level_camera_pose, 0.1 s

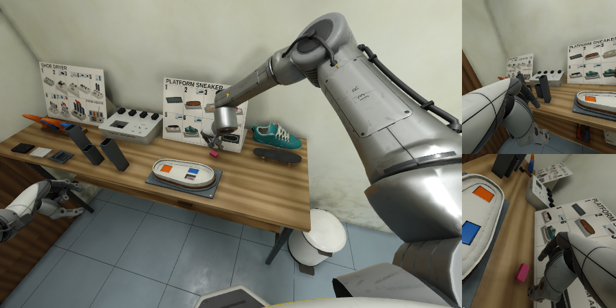R -75 564 588, 16 97 17, -76 1 65, 36, tips 13 14 134, 16 87 136, 7 47 80, -11 43 71. L -436 461 256, 26 89 39, 46 24 -85, 31, tips 13 -18 134, 16 -84 135, 7 -47 80, -11 -43 71. Base. Camera 632, 0 73 69, 100 0 0
R481641397516597517424501565036t500500500i500500500m500500500r500500500 L391615314526589539546524415031t500500500i500500500m500500500r500500500 B500500500

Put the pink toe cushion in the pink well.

R479643397515597519423500563036t500501500 L391615314526589539546524414032m500500499r500499500
